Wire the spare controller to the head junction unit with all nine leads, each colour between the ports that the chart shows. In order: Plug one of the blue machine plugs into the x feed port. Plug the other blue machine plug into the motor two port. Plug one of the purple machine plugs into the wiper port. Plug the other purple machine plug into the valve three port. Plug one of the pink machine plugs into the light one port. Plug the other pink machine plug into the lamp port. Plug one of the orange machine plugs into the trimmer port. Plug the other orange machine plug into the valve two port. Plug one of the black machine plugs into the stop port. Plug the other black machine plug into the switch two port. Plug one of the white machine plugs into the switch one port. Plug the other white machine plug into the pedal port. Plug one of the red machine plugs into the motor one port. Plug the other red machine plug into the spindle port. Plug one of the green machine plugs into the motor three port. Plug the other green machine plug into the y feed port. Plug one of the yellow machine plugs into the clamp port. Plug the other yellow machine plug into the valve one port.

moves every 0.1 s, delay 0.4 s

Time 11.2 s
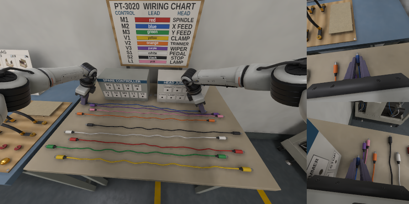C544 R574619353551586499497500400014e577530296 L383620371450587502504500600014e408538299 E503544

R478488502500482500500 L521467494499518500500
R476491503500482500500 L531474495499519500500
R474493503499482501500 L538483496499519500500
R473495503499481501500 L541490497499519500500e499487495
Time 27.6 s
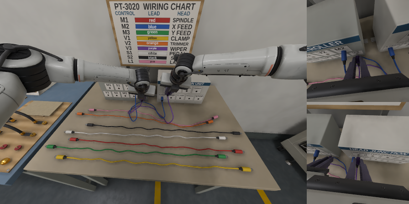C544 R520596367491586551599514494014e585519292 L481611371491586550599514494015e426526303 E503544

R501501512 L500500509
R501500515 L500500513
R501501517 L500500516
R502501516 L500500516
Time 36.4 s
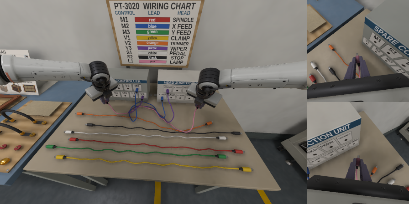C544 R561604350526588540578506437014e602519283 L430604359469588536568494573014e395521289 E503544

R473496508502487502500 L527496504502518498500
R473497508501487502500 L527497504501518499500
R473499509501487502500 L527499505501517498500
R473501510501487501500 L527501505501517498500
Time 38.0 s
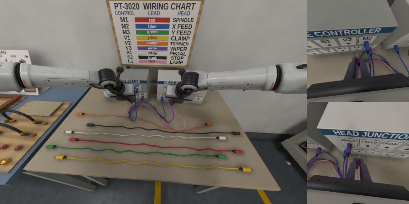C544 R527610363492586550599513494014e592526291 L466610366515586549599486494014e398526292 E503544

R500500505 L500500506
R501500510 L500500511
R501500511 L501500510
R501500509 L501500508
R500499509 L501500510
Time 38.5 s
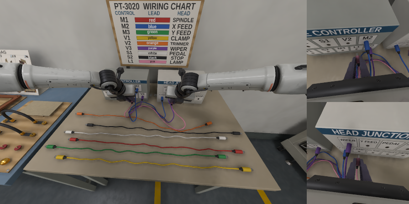C544 R527611363492586550599513493014e591526291 L466610366515586549599486494014e398527293 E503544

R500499512501499500500 L500500513
R501499515 L500500514501501500500
R501499516 L501500516
R501499516e495500502 L501500516
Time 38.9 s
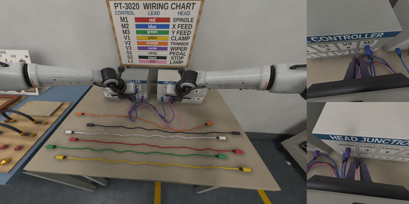C544 R527611367492586550599513493014e590527292 L466610370515586549599486494014e400528294 E503544

R501500513e497498501 L501500512
R500500504 L500500504
R500499498 L500500498
R500499497 L500500497
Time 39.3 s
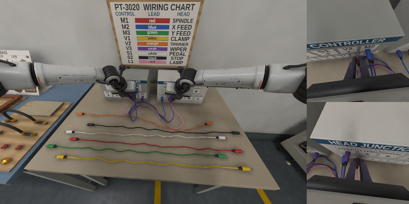C544 R527611371491587549599513494014e588529294 L466610375515587548599486494014e403529297 E503544

hold
hold
R500499499
hold
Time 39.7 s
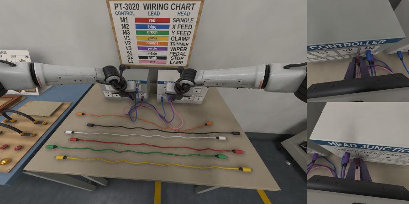C544 R527611371491586551599513494014e588527292 L466610374515586549599486494014e402528295 E503544

hold
hold
R500499499
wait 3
R500499499500500500510 L500500497499500500510
R500499499500500500508 L500500497499500500508
hold
hold
R500500500
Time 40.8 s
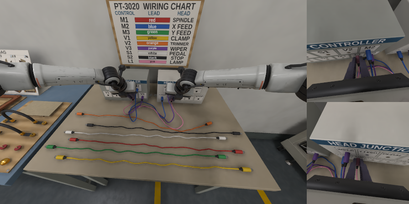C544 R527611371491586551599513494014e588527292 L466610374515585550599486494014e402528295 E503544

hold
L499500500
R500496496 L499495496
R500490490 L499487489
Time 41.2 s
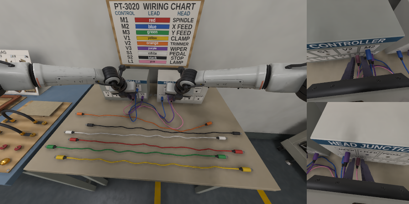C544 R527611371491586551599514494022e588527292 L466611373515586549599486494024e402528295 E503544

R500485483500502500500 L497484482500496500500
R499483476499505500500 L494486476500491500500
R508482476499509499500 L485491478499486501500
R520482480499512499500 L475497483498483502500
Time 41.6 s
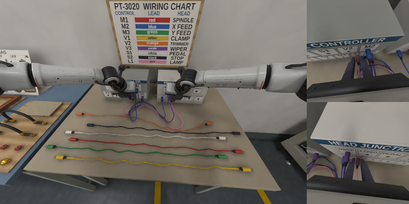C544 R527610370491586551599513494022e589527292 L466610373515586549599486494022e401528294 E503544

R529482484498514499500 L468500488498481502500
R532482487498515498500 L466502490499481502500
R533482489498515498500 L465502491499481502500
R533483490498514499504 L465502491498481501504
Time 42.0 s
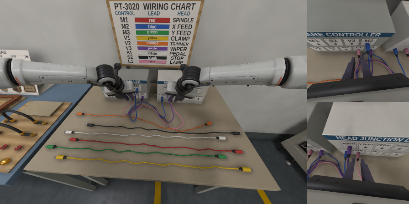C544 R528603361495586551598513487022e592521289 L463604364509586550599487506022e397524291 E503544

R534482491499514498500 L466501492498481501500e495496495
R534482491499515498500e509488489 L466501493498481502500
R534483491498515498500e509488489 L465501493499481502500
R534484490498514498500e509490489 L465502492499481502500
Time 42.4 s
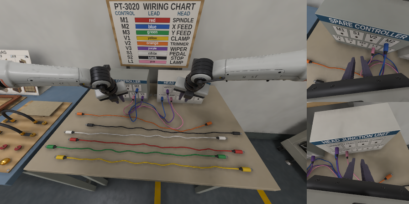C544 R542595355508587549593511466022e598516284 L448604359492587549593489534022e393523288 E503544

R535487488499515498500 L465502492498481502500
R535492486499515498500 L466501492498481502500
R530503483498514498500 L466501492499481502500
R524515481498514498500 L466502492499481502500
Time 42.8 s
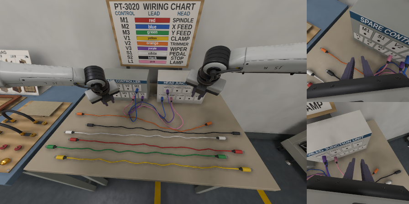C544 R556587351520587544584508446022e603511279 L433605355477588542580492560026e390522286 E503544

R516526481499515498500 L466503493499481502500
R508533482499515498500 L466503493499481501500
R501535484499514499500 L465504493498481501500
R497536485499514499500e486511516 L465506493498481502500
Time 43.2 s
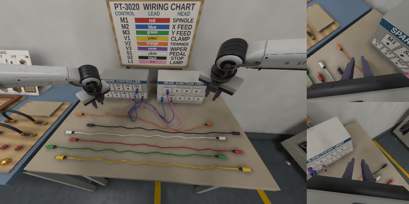C544 R571584345531588537570505429026e608510274 L418606352464588532560495580026e388523284 E503544

R497533487499513498500 L470509495499482502500
R497529489498511499500 L475510497499485502500
R497522492499509499500 L482510499499488501500
R498516494500506500500 L489509501500492501500
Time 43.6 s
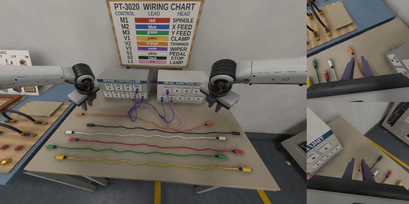C544 R575598337540587528553503415026e607515278 L403607349456588518534498594026e386525283 E503544

R499510496500504500500 L494508501500495501500
R500506498 L497505501500497500500
R499503499
R499501500500500500500
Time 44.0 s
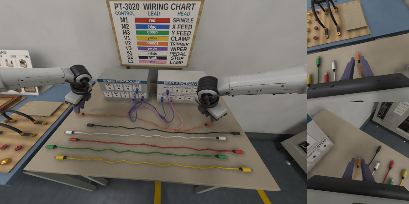C544 R574610332546587519538500407026e601520284 L392611347451587505511500599026e386527284 E503544

hold
hold
R502505500 L498506500
R504511501 L497512500
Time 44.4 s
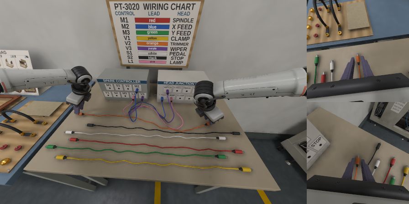C544 R574613331547587517534500406026e600522285 L390613348450587503505500600026e387529285 E503544

R504515501 L496515500500501501500
R503514501500501500474 L497514500500501501474
R502509501 L498509500500500500500
R501504500 L500504500
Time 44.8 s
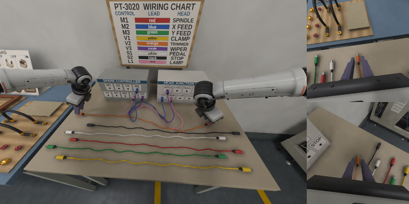C544 R574614331547587517534500406026e600522285 L390614348450587503506500600026e387529285 E503544

R500502499 L501501500
hold
hold
hold
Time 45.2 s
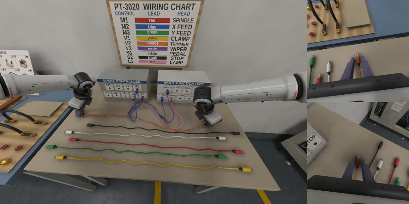C544 R575620331547587516533500406026e600525286 L388620347450586503506500600026e388532286 E503544

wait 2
R502495501499499500500 L499491500500502500500
R503488503499497500500 L499483500500504500500
R503485504500494501500 L504478500500509500500e494487493
R501486505500490500500 L511478501500514500500e494486492
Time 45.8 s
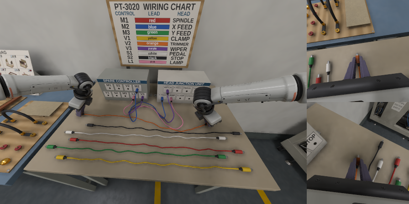C544 R575620331547586517533500406014e600525286 L388620347450586503506500600014e388532286 E503544

R500486507500487500500 L520480504500517500500
R499485508500486500500 L526483506500518500500
R498486509500486500500 L529486507500518500500
R497487510500486500500 L530489507499519500500
